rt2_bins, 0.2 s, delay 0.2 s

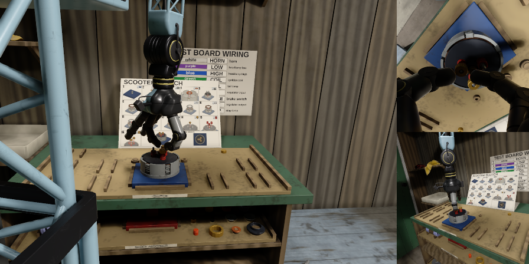R 512 -77 117, 0 0 -100, 51 86 1, 20, tips 0 -23 158, 30 124 157, 0 21 161, -30 124 157. Camera -281 -303 405, 95 15 -28, 16 -99 4

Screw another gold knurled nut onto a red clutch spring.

0 127 128 129 129 128 218 221 128 128 128 128 128 128 128 128 128 128 128 128
